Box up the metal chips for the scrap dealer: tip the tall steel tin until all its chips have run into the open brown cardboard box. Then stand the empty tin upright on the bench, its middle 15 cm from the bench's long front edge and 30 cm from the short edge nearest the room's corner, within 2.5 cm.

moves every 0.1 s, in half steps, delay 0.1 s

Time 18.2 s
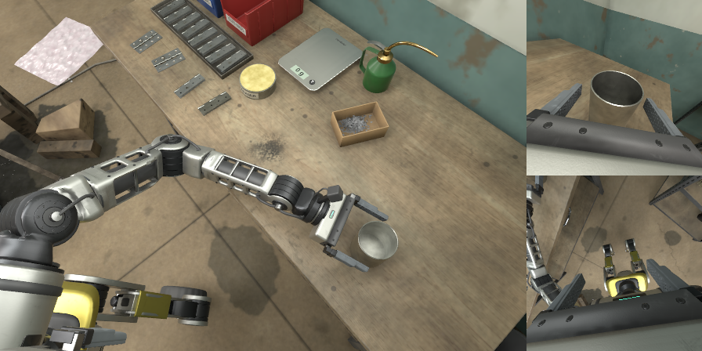C564 R453594233500600500490500400110e427554167 L548670290585527455453501412110e434659342

L453438525
L455442523
L456446522
L464456519
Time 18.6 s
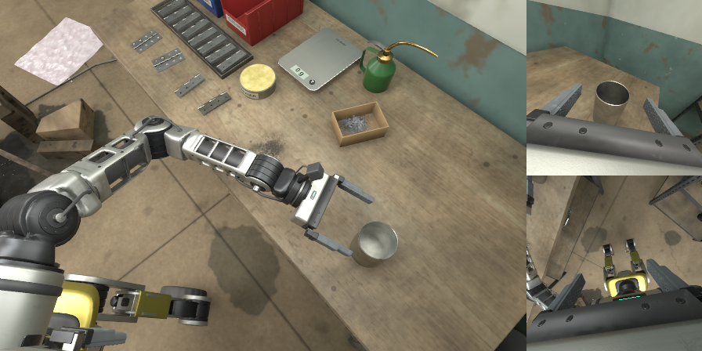C564 R453594233500600500490500400110e427554167 L538656295585527455453501412110e427652351

L473466514
L485482507
hold
hold
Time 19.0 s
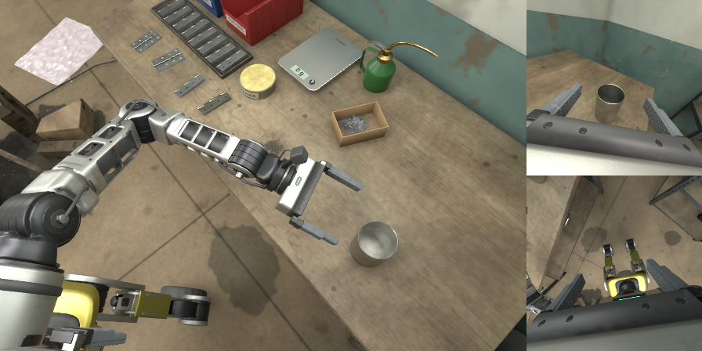C564 R453594233500600500490500400110e427554167 L531649298585527455453501412110e422645356

hold
hold
hold
hold
